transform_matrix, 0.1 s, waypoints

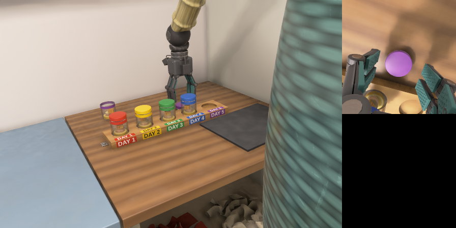R 864 -344 56, 1 0 -100, -14 -99 0, 75. Base. Camera 16 326 447, 74 -54 -40, -61 -79 -8
matrix: 0.990 -0.143 0.007 0.864 -0.143 -0.990 0.004 -0.344 0.006 -0.004 -1.000 0.056; gripper: 0.075
base: 0.000 0.000 0.000

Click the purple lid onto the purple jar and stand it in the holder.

matrix: 0.988 -0.152 0.010 0.864 -0.152 -0.988 -0.004 -0.344 0.010 0.002 -1.000 0.046; gripper: 0.068
